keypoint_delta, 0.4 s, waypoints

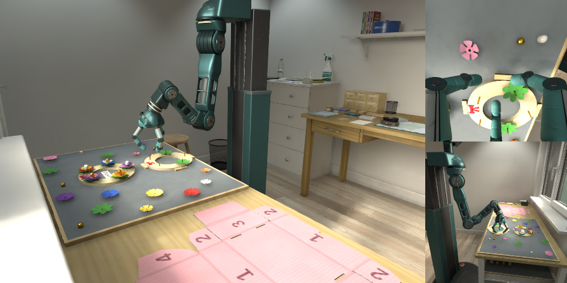R -241 368 1176, 1 100 0, 99 -1 14, 57, tips 0 -37 143, 32 18 142, -32 19 143. Base. Camera 416, 0 28 96, 100 0 0

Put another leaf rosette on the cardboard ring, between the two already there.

R343499499494499513504500487t500500500i500500500m500500500 B500500500
